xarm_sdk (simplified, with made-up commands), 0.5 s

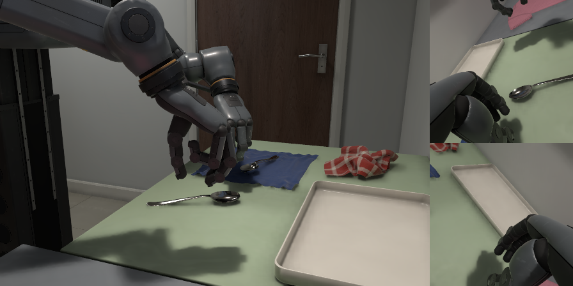R 566 -309 132, -13 0 -99, 94 32 -13, 28, tips 17 24 124, 26 69 124, 6 69 125, -13 41 66. L 516 -32 75, -3 -4 -100, -73 69 0, 19, tips 17 -29 124, 25 -64 125, 6 -65 124, -13 -40 67. Base. Camera 803 -838 333, -35 90 -26, 93 37 0
right.set_servo_cartesian([566.0, -309.0, 132.5, -172.7, -2.3, 108.6])
right.set_gripper_position(251)
right.move_thumb(16.7, 24.4, 123.7)
right.move_index(25.6, 69.5, 124.4)
right.move_middle(5.6, 69.0, 124.6)
right.move_ring(-13.1, 40.6, 66.5)
left.set_servo_cartesian([516.0, -31.6, 74.7, -179.8, -2.6, -133.5])
left.set_gripper_position(169)
left.move_thumb(16.6, -28.9, 123.9)
left.move_index(25.1, -64.4, 125.0)
left.move_middle(5.6, -64.7, 124.2)
left.move_ring(-13.1, -40.5, 66.7)
base.move(0.0, 0.0, 0.0)

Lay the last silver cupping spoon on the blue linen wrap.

right.set_servo_cartesian([566.0, -309.1, 132.5, -172.7, -2.3, 108.6])
right.set_gripper_position(255)
right.move_thumb(16.1, 23.8, 124.2)
right.move_index(25.5, 68.8, 124.2)
right.move_middle(5.6, 69.1, 124.7)
right.move_ring(-13.2, 40.6, 65.7)
left.set_servo_cartesian([505.7, -86.0, 77.9, -173.3, -19.2, -147.5])
left.set_gripper_position(168)
left.move_thumb(16.8, -29.5, 123.9)
left.move_index(24.9, -64.4, 125.0)
left.move_ring(-13.2, -40.5, 66.8)
